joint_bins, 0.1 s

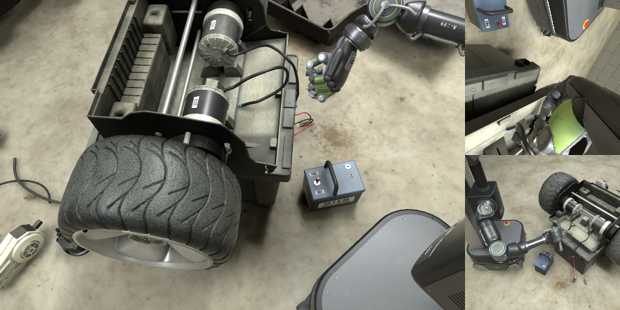R joints 57 64 124 92 123 68 19, 524 -125 449, 69 56 -46, -72 56 -41, 13, tips 18 31 98, 21 70 98, 6 50 71, -12 46 64, -26 44 58. Torso joints 267. Camera 172 295 1119, 42 -23 -88, -63 -77 -10

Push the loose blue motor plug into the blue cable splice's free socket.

124 129 130 126 138 123 130 42 128 128 128 128 128 128 128 128 128 128 128 128 128 128 128 128
